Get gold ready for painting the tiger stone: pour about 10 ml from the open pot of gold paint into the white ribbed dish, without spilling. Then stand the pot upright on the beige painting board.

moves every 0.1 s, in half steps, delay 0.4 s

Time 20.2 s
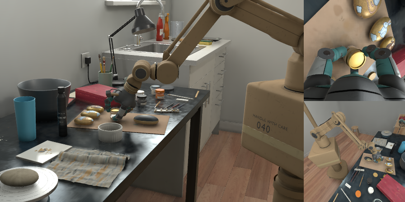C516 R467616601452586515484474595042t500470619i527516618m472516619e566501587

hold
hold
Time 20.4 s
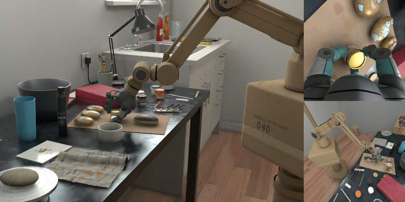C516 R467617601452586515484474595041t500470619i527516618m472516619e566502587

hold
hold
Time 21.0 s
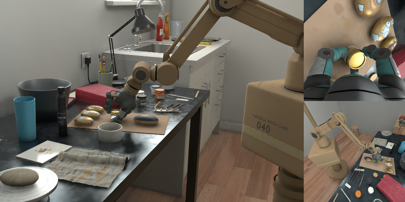C516 R467617600452586515484474595041t500470619i527516618m472516619e566502587

R500498500m499500500
R500498500t500499500i501500500m499500500
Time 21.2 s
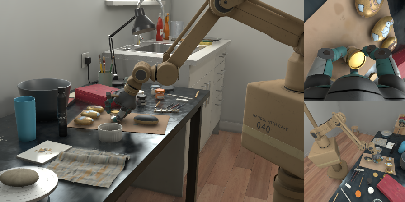C516 R467617600452586515484474595042t500470619i527516618m472516619e566502587

Rt500498500i502501500m498501500
R500496500t500492500i506504500m494503500
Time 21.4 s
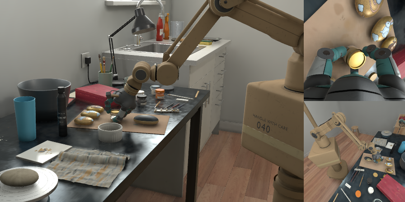C516 R467617601452586515484474595043t500469619i528516619m472516619e566502587

R500492500t500489500i510506500m491505500
R502486499t500487500i512507501m489506500
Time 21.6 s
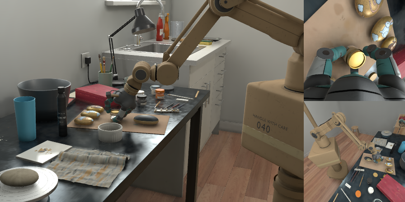C516 R467617600452586515484474595045t500468619i528516619m471517619e566502587

R502474499t500488500i512507501m489507500
R504460498i508504500
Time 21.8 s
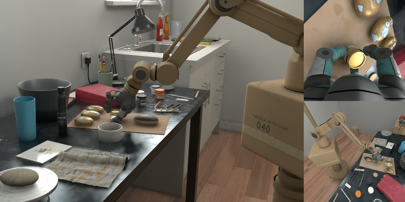C516 R467617600452586515484474595046t500467619i529517619m470517619e566502587

R508446499t500495500m495503500
R510438498i502501500
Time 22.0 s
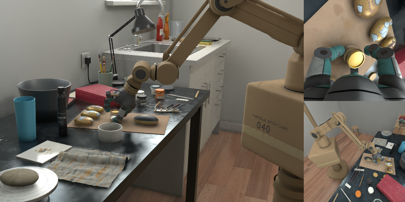C516 R467616600452586515484474595055t500462620i533519619m467519619e566501587

R515432496
R517430495
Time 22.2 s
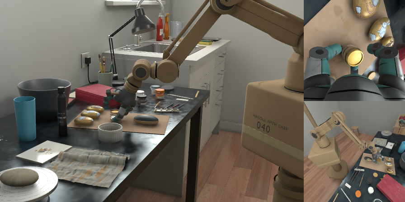C516 R467614600452586515484474595070t500455620i539523619m461522619e567499587

R517438495
R515452496
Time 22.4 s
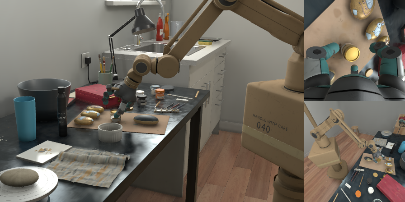C516 R467608600452586515484474595078t500451620i543525619m457525619e569495586

R512468497
R507480497
